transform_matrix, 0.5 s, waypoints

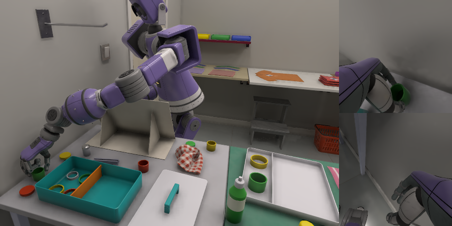R 141 -178 684, -37 15 -92, 84 -36 -40, 30, tips 15 24 124, 21 69 126, 4 69 125, -12 70 122. L 641 237 855, 0 0 -100, -98 -19 0, 22, tips 15 -21 124, 16 -72 125, 7 -44 71, -10 -40 63. Base. Camera 536 1051 1388, -44 -81 -40, -88 47 2
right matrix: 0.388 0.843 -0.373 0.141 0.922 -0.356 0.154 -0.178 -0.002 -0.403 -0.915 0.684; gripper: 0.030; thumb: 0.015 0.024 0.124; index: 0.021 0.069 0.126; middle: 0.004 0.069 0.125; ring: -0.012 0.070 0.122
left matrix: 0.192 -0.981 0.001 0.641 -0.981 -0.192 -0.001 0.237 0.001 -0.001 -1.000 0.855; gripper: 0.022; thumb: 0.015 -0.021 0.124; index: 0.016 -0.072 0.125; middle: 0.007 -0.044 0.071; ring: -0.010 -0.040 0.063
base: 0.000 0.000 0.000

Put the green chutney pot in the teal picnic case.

right thumb: 0.015 0.024 0.125; ring: -0.012 0.071 0.122
left matrix: 0.192 -0.981 0.001 0.641 -0.981 -0.192 -0.001 0.236 0.001 0.000 -1.000 0.872; gripper: 0.007; thumb: 0.016 -0.038 0.120; index: 0.017 -0.055 0.121; middle: 0.007 -0.044 0.065; ring: -0.010 -0.041 0.058
